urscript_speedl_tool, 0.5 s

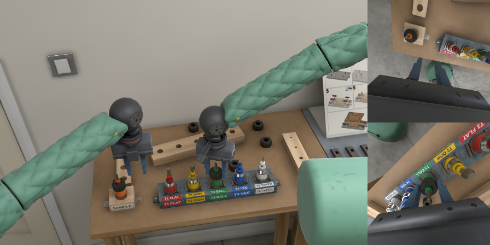R 40 947 911, 1 100 0, -95 0 30, 41. L -195 860 852, 0 100 0, 99 0 12, 33. Base. Camera 1041, -4 63 78, 100 7 0

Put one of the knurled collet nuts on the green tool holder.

speedl(in_tool([0.000, 0.001, 0.000, 0.01, 0.01, 1.56]), a=5) # right
rq_move(136) # right
speedl(in_tool([0.000, 0.000, 0.000, 0.00, 0.00, 0.00]), a=5) # left
rq_move(179) # left
set_base([0.000, 0.000, 0.000])
